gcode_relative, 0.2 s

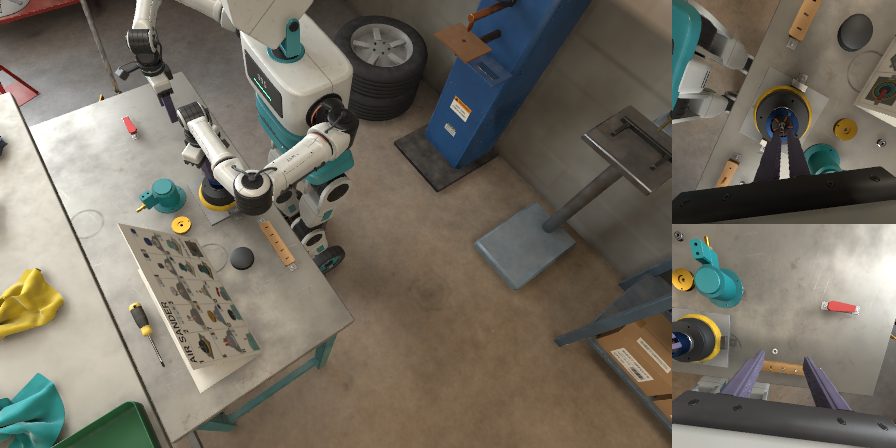R 379 -232 168, 0 0 -100, -1 -100 0, 70. L 364 19 113, 0 0 -100, 81 59 0, 12. Base. Camera 526 801 1203, -32 -34 -88, -83 56 8

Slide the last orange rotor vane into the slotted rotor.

G4 P0
